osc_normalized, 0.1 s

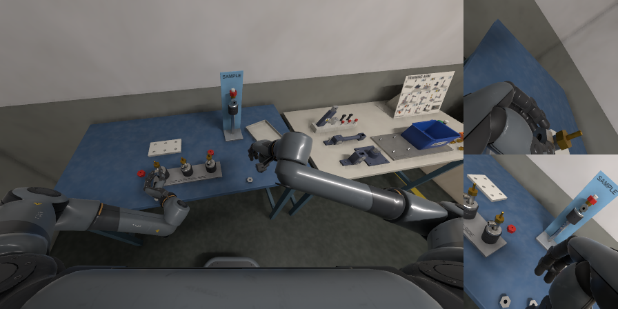R 462 -99 213, 0 1 -100, 93 37 0, 43, tips 17 17 123, 26 77 124, 6 76 124, -13 40 67. L 487 338 95, 99 16 -4, 17 -96 24, 18, tips 18 -29 123, 25 -61 125, 6 -64 124, -14 -43 56. Base. Head 0 52. Camera 125 0 696, 62 0 -79, 0 -100 0

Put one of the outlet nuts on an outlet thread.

[0.000, 0.000, 0.000, 0.000, 0.000, 0.000, 0.11, 0.000, 0.000, 0.000, 0.000, 0.000, 0.000, 0.000, 0.000, 0.000, 0.000, 0.000, 0.000, 0.000, 0.000, 0.000, 0.000, 0.000, 0.000, 0.94, 0.003, 0.029, 0.006, 0.000, 0.000, 0.000, 0.000, -0.016, 0.006, 0.000, 0.000, 0.000, 0.000, 0.000, 0.000, 0.000, 0.000]
